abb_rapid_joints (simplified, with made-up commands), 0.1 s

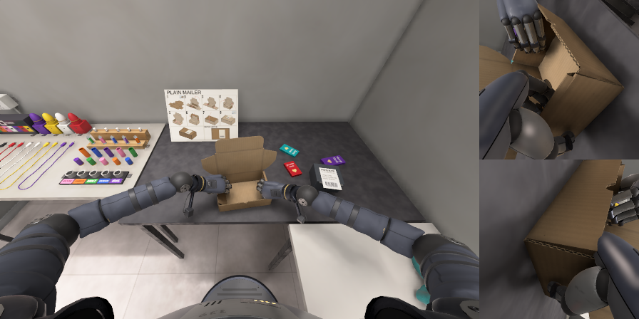R joints 32 47 -66 99 53 -19 -71, 531 -123 29, 77 6 -64, -14 99 -8, 4, tips 16 39 122, 19 58 125, 3 58 124, -13 57 121, -27 56 108. L joints 43 43 -72 100 60 -36 -42, 506 91 38, 40 -1 -92, -8 100 -5, 31, tips 16 -26 123, 21 -72 125, 4 -73 125, -12 -68 121, -27 -70 110. Torso joints 813. Base. Head 0 48. Camera 126 1 673, 67 0 -74, 0 -100 0
T_ROB_R: MoveAbsJ [32.0,46.6,-66.3,98.9,52.8,-19.1,-70.9], v10, fine, tool0;
T_ROB_R: g_MoveTo 3.7;
T_ROB_R: Set_thumb [15.8,39.1,121.8];
T_ROB_R: Set_index [19.2,57.8,124.6];
T_ROB_R: Set_middle [3.3,57.8,123.8];
T_ROB_R: Set_ring [-12.7,57.2,120.5];
T_ROB_R: Set_little [-27.5,55.6,108.5];
T_ROB_L: MoveAbsJ [42.7,43.0,-71.8,100.1,60.2,-35.5,-41.8], v10, fine, tool0;
T_ROB_L: g_MoveTo 31.4;
T_ROB_L: Set_thumb [15.5,-26.3,123.1];
T_ROB_L: Set_index [21.3,-72.4,125.3];
T_ROB_L: Set_middle [4.1,-73.0,125.2];
T_ROB_L: Set_ring [-12.2,-68.4,121.4];
T_ROB_L: Set_little [-27.4,-70.5,109.6];
Set_torso [812.9];
Set_base [0.0,0.0,0.0];
Set_head [-0.1,48.0];

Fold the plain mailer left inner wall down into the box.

T_ROB_R: MoveAbsJ [31.1,46.5,-67.1,97.2,52.1,-15.4,-73.0], v100, fine, tool0;
T_ROB_R: g_MoveTo 0.0;
T_ROB_R: Set_thumb [19.3,64.9,108.8];
T_ROB_R: Set_index [19.6,41.0,117.6];
T_ROB_R: Set_middle [4.0,51.5,120.9];
T_ROB_R: Set_ring [-12.4,55.5,119.9];
T_ROB_R: Set_little [-27.4,55.0,108.3];
T_ROB_L: MoveAbsJ [41.8,43.1,-72.2,99.6,57.4,-33.5,-43.1], v60, fine, tool0;
T_ROB_L: g_MoveTo 25.7;
T_ROB_L: Set_thumb [15.5,-28.4,123.4];
T_ROB_L: Set_index [21.3,-66.4,124.3];
T_ROB_L: Set_middle [4.1,-71.4,125.2];
T_ROB_L: Set_ring [-12.2,-66.2,121.4];
T_ROB_L: Set_little [-27.3,-69.0,109.6];
Set_torso [812.1];
